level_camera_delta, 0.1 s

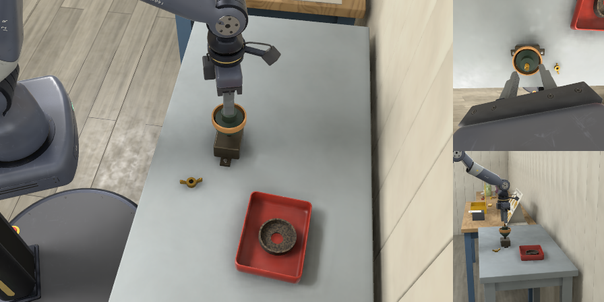R -5 741 660, 0 100 0, 10 0 -99, 44. Camera 904, -1 81 58, 100 1 0

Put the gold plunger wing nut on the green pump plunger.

R485489480500490500500
